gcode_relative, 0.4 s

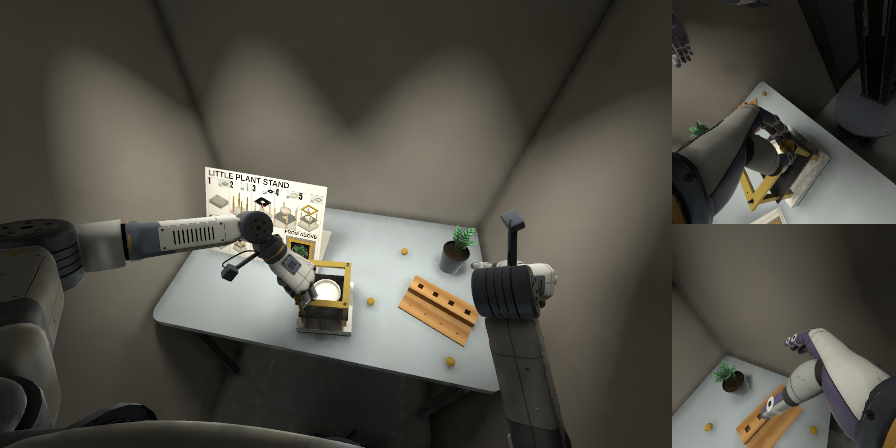R 499 -269 1161, 64 6 -77, 9 -100 0, 96, tips 15 -12 123, 21 106 124, 4 106 125, -13 107 122, -28 104 102. L 428 170 1006, 0 0 -100, 31 95 1, 15, tips 15 -32 124, 23 -63 125, 6 -62 125, -10 -44 56, -20 -37 58. Base. Camera 128 16 1648, 65 13 -75, 19 -98 0

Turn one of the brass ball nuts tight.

T2 G91 G1 X0.2 Y-0.9 Z0.1 A-0.2 B0.0 C-44.1 S0.1
